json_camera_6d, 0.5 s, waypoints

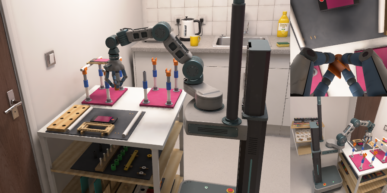R -172 -72 1801, 5 92 38, -33 -35 88, 29, tips 0 -24 156, 22 0 156, 0 24 157, -20 0 155. Base. Camera 1578, -6 -92 -38
{"arm": {"position": [-0.172, -0.072, 1.801], "rotation": [-0.944, 0.164, -0.285, -0.325, -0.347, 0.880], "gripper": 0.029, "thumb": [0.000, -0.024, 0.156], "index": [0.022, 0.000, 0.156], "middle": [0.000, 0.024, 0.157], "ring": [-0.020, 0.000, 0.155]}, "base": [0.000, 0.000, 0.000]}

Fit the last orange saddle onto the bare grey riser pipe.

{"arm": {"position": [-0.018, -0.211, 1.810], "rotation": [-0.972, -0.071, 0.224, 0.233, -0.398, 0.887], "gripper": 0.014, "thumb": [0.000, -0.014, 0.152], "index": [0.009, -0.001, 0.150], "middle": [0.000, 0.007, 0.148], "ring": [-0.008, -0.001, 0.150]}, "base": [0.000, 0.000, 0.000]}
